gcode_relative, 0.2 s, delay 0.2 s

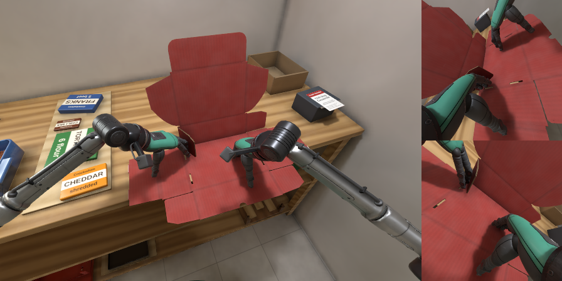R 443 -74 873, -9 -2 -100, 94 32 -9, 96, tips 15 -12 123, 21 103 125, 4 106 125, -12 107 122, -28 104 103. L 450 141 875, 0 0 -100, -69 72 0, 96, tips 15 12 123, 21 -105 124, 4 -105 126, -13 -107 122, -28 -104 102. Base. Head 3 43. Camera 114 4 1344, 68 3 -73, 5 -100 0

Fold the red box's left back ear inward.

T2 G91 G1 X12.4 Y-23.5 Z-0.1 A0.0 B0.0 C7.3 S96.0
